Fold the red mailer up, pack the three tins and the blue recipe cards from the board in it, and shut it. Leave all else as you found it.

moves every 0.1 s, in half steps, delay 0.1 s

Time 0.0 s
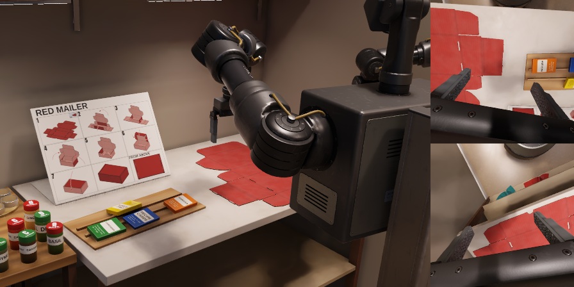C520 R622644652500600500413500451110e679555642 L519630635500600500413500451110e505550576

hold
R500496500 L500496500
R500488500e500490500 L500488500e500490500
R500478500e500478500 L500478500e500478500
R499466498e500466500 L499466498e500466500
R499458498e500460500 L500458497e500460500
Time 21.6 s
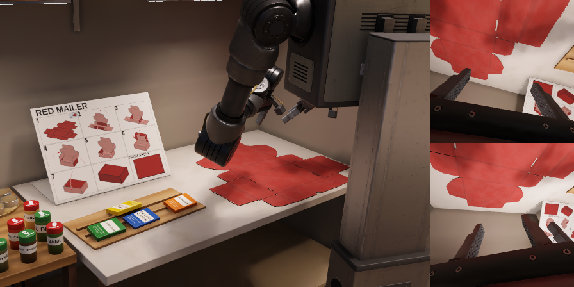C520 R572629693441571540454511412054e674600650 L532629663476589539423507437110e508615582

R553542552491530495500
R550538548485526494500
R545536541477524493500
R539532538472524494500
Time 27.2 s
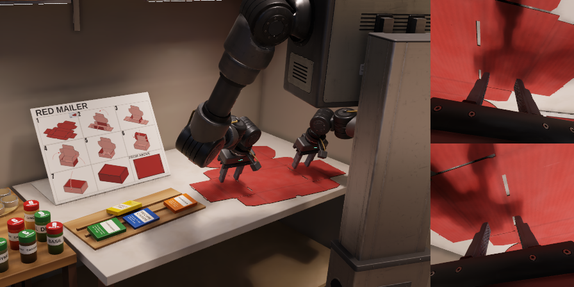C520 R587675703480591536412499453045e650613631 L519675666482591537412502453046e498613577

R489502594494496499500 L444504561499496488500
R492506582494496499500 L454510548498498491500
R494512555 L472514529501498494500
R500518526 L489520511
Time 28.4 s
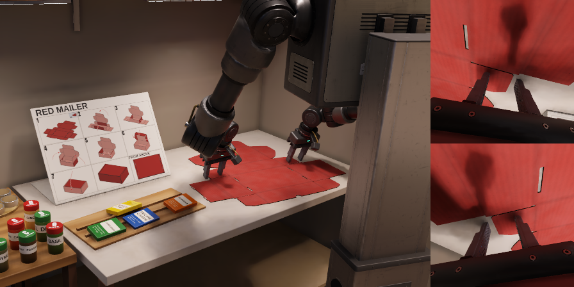C520 R585679723479592532413498451045e638601648 L509679679488592537414508450046e500610587

L519502515
L518496517
L517490515500502497500
L514480512e498498504
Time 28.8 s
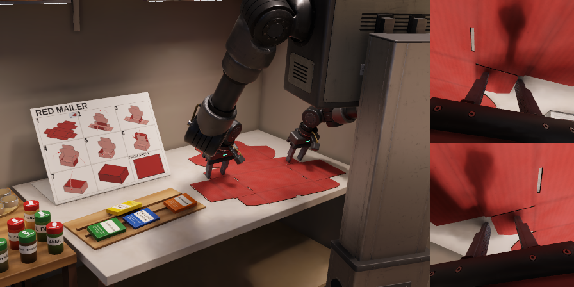C520 R585679724479592532413498451044e638601648 L510679680486592536414507450049e501610588

L516472511502502496507
L518468514
L521466514
L527462519
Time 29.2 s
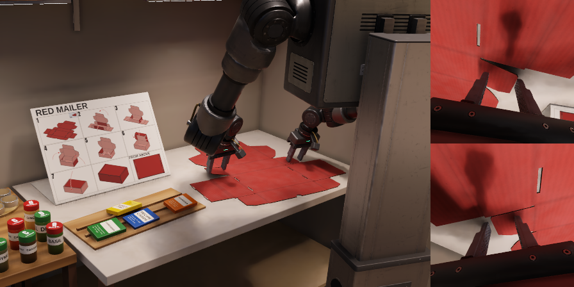C520 R585679724479592532413498451044e638601648 L511672680487593535414507450048e501610589

L533460523
L545460529504502495500
L551466534
L561478539505502494500
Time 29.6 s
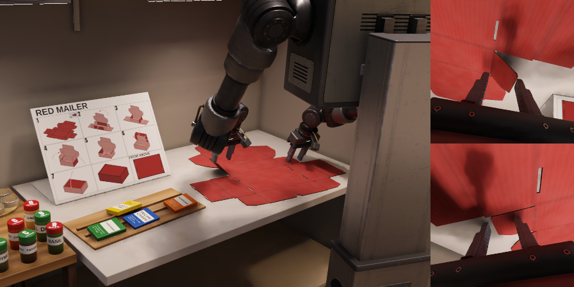C520 R585679724479592533413498451044e638601648 L517664684487592536414508450047e506610592

L567494541505500491500
L565514541506500488500
L559534538506500485500
L545554529508500484500
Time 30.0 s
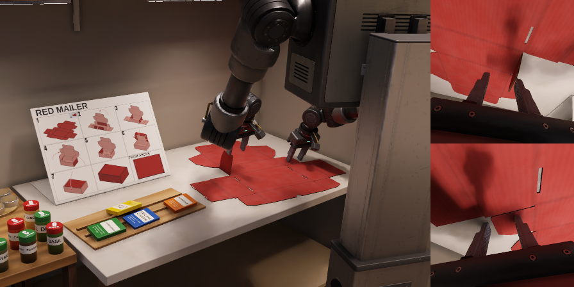C520 R585680724479592533413497451045e638601648 L531661692493591540414514451045e513608598

L526568518506500485500
R496520495 L510562510506500488500
R496518495499500498500 L502554503
R498510497495500504500 L497546500
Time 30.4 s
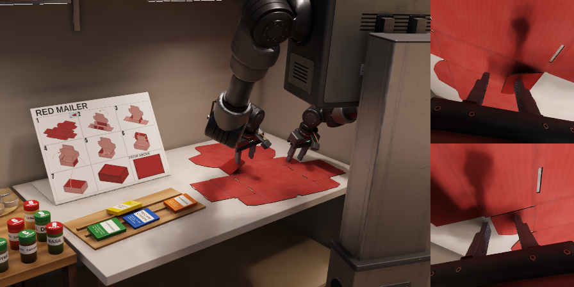C520 R585680724479592532413497451044e638601648 L536673695500590544416524452046e514608599

R496502495493500508500 L496536501e496496505
R489500493495500506500 L494524499
R480502490
R477502490
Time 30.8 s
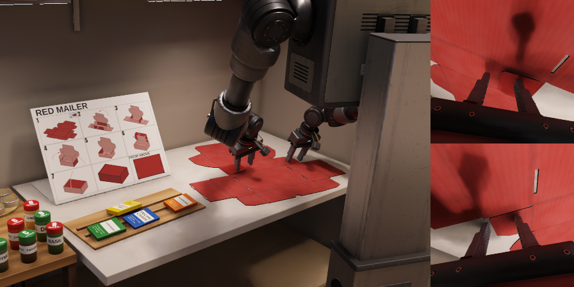C520 R584679722475592529413492451046e638602648 L535676695500590544416524452044e514607600

R477502490
R478498492
R479490493
R481482492
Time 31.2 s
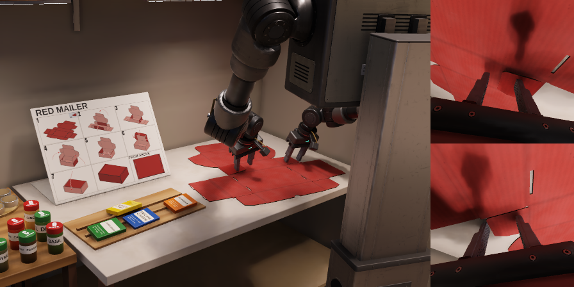C520 R583678721476592530413493452049e638602647 L535676695499590544416523452046e513607600

R482478493497498502507
R479474493
R475468491
R470464488
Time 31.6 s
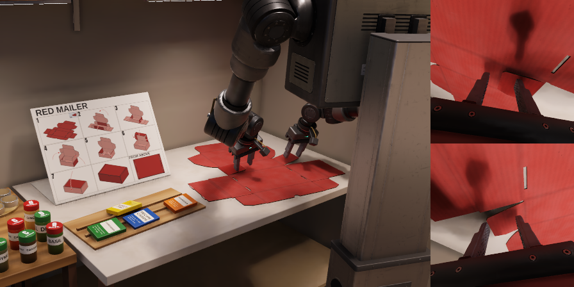C520 R582673721477593530413494451049e638603645 L535676695499590544416523451046e513607600

R465462484
R456464479498498507500
R448468475 L502522499
R445476474496500505500
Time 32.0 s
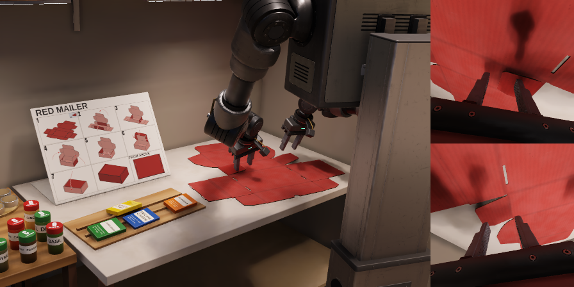C520 R575664717474592529413491451046e635605642 L535676695499590544416523452045e513607600

R438488469495500506500
R437506468495500509500
R438522469493500511500
R450542475491500512500
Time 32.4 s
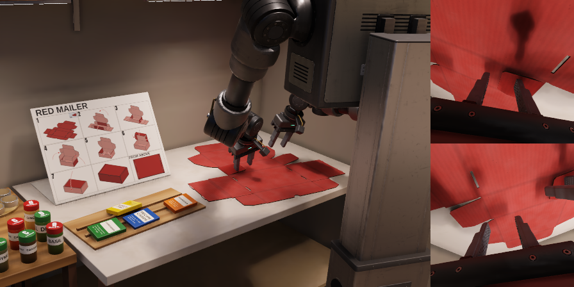C520 R561663709468591525414484451046e629605639 L535676695499590544416523452045e513607600

R466552486493500513500
R485558494495500509500
R497552502496500505500
R502540506
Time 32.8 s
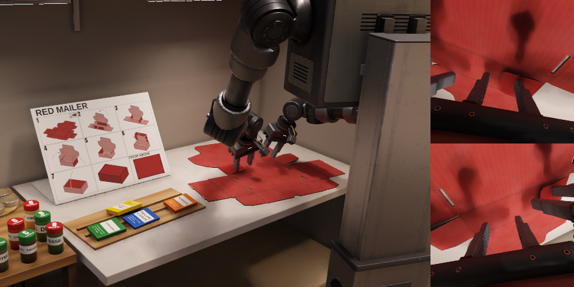C520 R557674707462590522415476452046e626603640 L535676695499590544416523452046e513607600

R505526506 L502520499
L502512499
R501502504 L502504499
R500498503 L502502499
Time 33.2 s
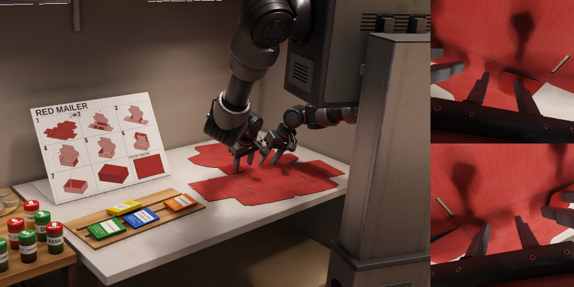C520 R557677707462590522416476452046e625603641 L535676695500590544416523452046e513608599

hold
L502502499
hold
hold
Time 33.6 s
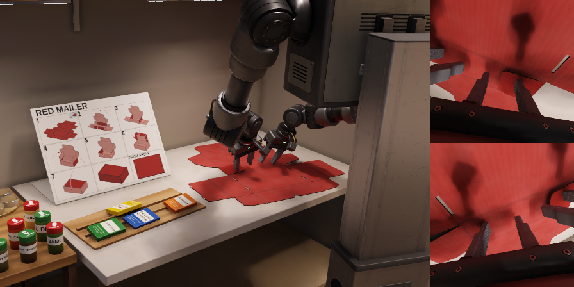C520 R557677707462590522416476452046e626603641 L535676694500590544416524452046e513608599

R508482504 L494482495498500501500
R515462509502500499500 L484464489
R523456513505500494500 L471456485496500508500
R527464515507500489500 L464464480493500513500
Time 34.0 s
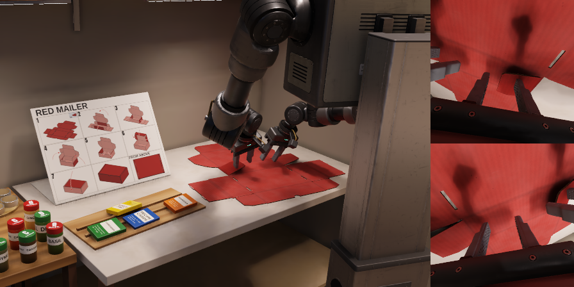C520 R559672709463590522415477452046e628604640 L533671693499590543415522452046e511608597

R535476519506500488500 L459476476493500513500
R542486521506500488504 L455490471490500513504
R547494512504500489500e531506507 L471500459486500518500
R552502492501498489500 L494502449482500522500
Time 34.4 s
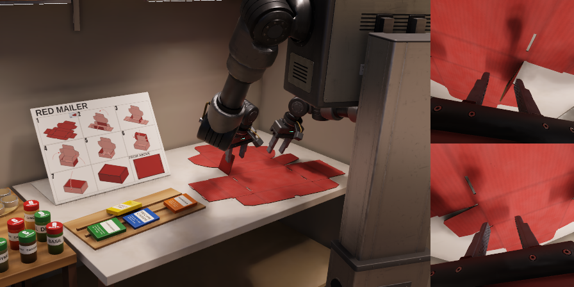C520 R567667712470592527414486451048e633605641 L524667688490592537414511451048e508609594

R561510465498498491500 L512504440478500527500
R566514444494500492520 L517502437476500528520
R572516449495500494500 L517504434476498528500
R577514468496500495500 L507506434479498522500
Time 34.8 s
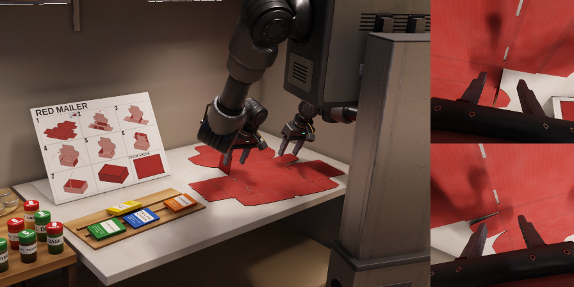C520 R579669705476594525413491451070e642612632 L526668675473593523414487451070e511611593

R583514496498500497500 L480512435491500507500
R586514517498500497500 L450516432501500492500
R592512527500500497500 L429518428509500483500
R589512527500500497500 L425518429511500479500
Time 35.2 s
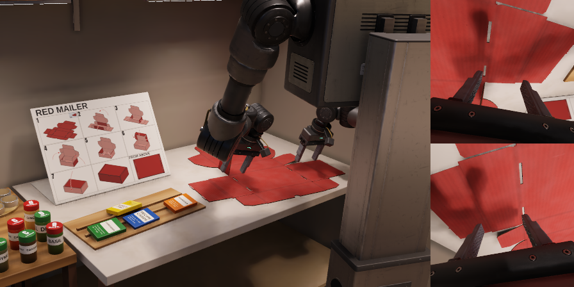C520 R599672705478595524413492451070e650614630 L518670660472594520414485451070e506615578

R588512526502500496500 L425518429513500480500e477518392
R577514524 L433518436511500481500e488512406
R551520516 L451522457507500487500
R522524508 L474526477
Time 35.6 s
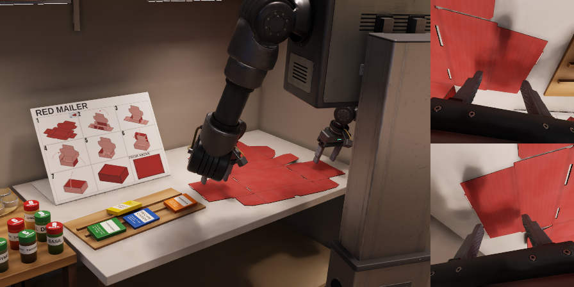C520 R614674710480595524413494451070e658614631 L506673648484595526413499451070e503618559

R501528502 L489530493502500499500
R500526500 L496530498
R500516500 L500518500
L502506499
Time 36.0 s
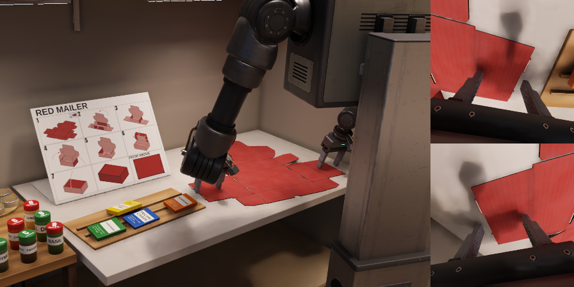C520 R615680710480595524413494451070e659613632 L503679646486595528413501451070e499617558

hold
hold
hold
R488504491 L498512501
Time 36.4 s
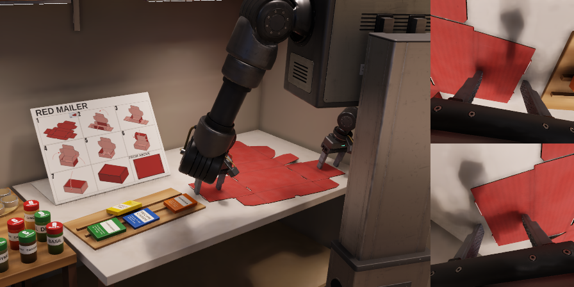C520 R615680710480595525413495451070e659613632 L504679646486595528413501451070e499617558

R479504486 L497520502
R474504482 L496522501
R477502490498502501500
R478496494
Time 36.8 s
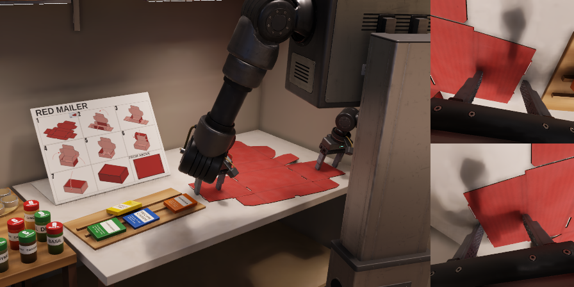C520 R612680708481595525412495452073e658614630 L503680647487595529413503451069e498617558

R481488495
R481480495
R479474493500498503507
R477470493
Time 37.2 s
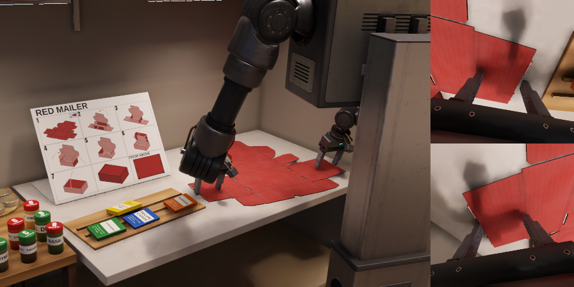C520 R612675707482595526412496452073e657614629 L503680647487595529413503451068e498617557

R473466491
R467462487
R459460483
R450462478
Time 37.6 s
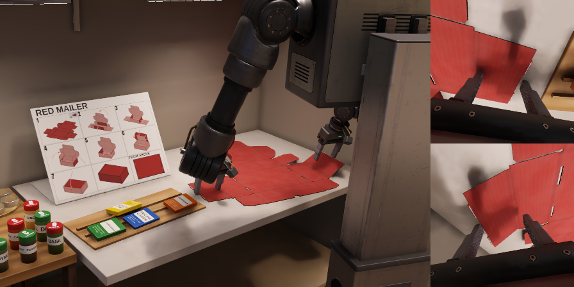C520 R608667705482595526412497452073e652615627 L503680646487595529413503451068e498617557

R441466472
R432478467496498505500
R425494465495498506500
R425514465493498508500
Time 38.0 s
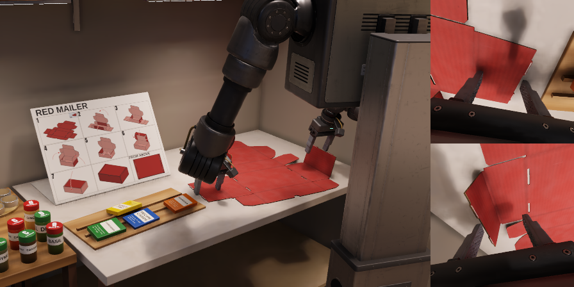C520 R596661699480595525413494451071e643616623 L503680646487595529413503451068e498617557

R432524467495500509500
R446542473495500509500
R460556481495500509500
R478562492e523498513
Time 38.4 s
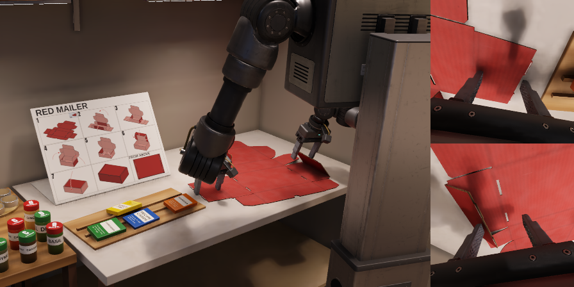C520 R585670692474594521413487452070e643617622 L503680646487595529413503451068e498617557

R493558501 L498518501497500502500
R502550506 L498512501499500498500
R505540506 L501504502499500496500
R505524506 L506502505500500497500
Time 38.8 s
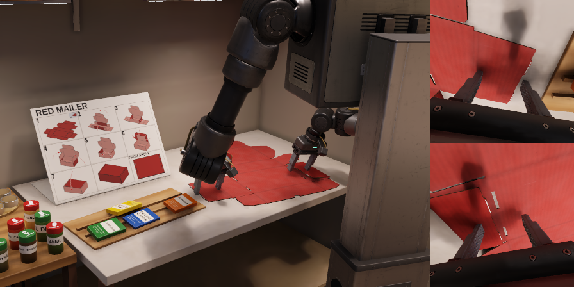C520 R584677693474594522413487452069e647616625 L503679647489595529413505451070e500617557

R504516502 L516504511
L524504514
L522502516
L517496512500500497500
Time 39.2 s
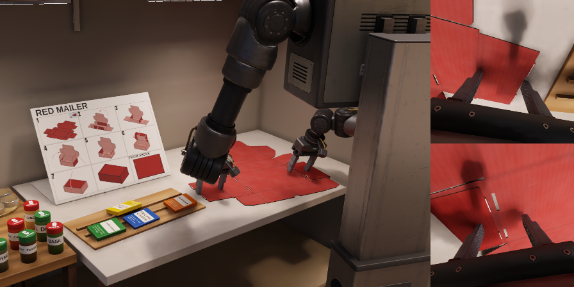C520 R585678693475594522413488452071e647616625 L506679648488595529413504451072e500617559

L513488510
L512480509
L513474510
L516468511
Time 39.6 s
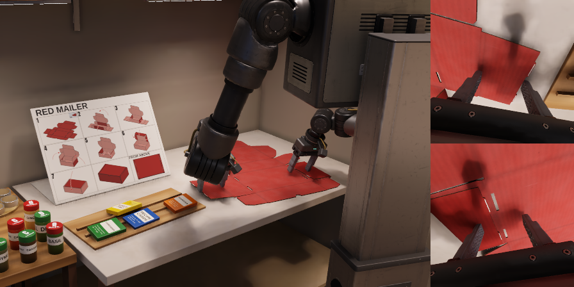C520 R585678693475594523413489452071e648616625 L506676648488595529413504450072e503618559

L520462513
L525458516
L532456521
L542456528
